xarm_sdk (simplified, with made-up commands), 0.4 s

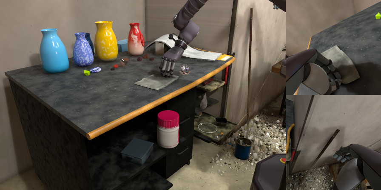R 560 73 1078, 0 0 -100, 100 0 0, 114, tips 15 -24 137, 21 109 141, 4 109 141, -13 110 136, -28 111 118. L 240 757 798, 9 19 -98, 76 -64 -5, 0, tips 15 -32 140, 22 -46 142, 4 -46 139, -12 -42 136, -28 -45 121. Camera -882 823 1182, 91 4 -41, 3 -100 -3
right.set_servo_cartesian([559.8, 73.5, 1078.0, -179.9, 0.1, 90.0])
right.set_gripper_position(850)
right.move_thumb(15.1, -24.4, 137.4)
right.move_index(21.1, 109.2, 140.6)
right.move_middle(3.9, 109.5, 140.5)
right.move_ring(-12.6, 110.0, 135.9)
right.move_little(-28.1, 111.1, 118.2)
left.set_servo_cartesian([240.3, 756.7, 797.6, -176.8, -11.7, 49.3])
left.set_gripper_position(0)
left.move_thumb(15.1, -32.2, 139.9)
left.move_index(22.4, -46.0, 141.9)
left.move_middle(4.3, -46.4, 139.0)
left.move_ring(-12.2, -41.6, 135.7)
left.move_little(-27.6, -45.0, 120.8)

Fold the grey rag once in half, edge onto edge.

right.set_servo_cartesian([559.6, 73.3, 1078.2, -180.0, 0.0, 90.0])
left.set_servo_cartesian([213.7, 775.5, 832.3, -189.6, -11.5, 52.6])
left.move_thumb(17.0, -50.5, 134.0)
left.move_index(19.6, -33.8, 135.9)
left.move_middle(4.4, -44.7, 138.9)
left.move_ring(-12.4, -41.8, 135.4)
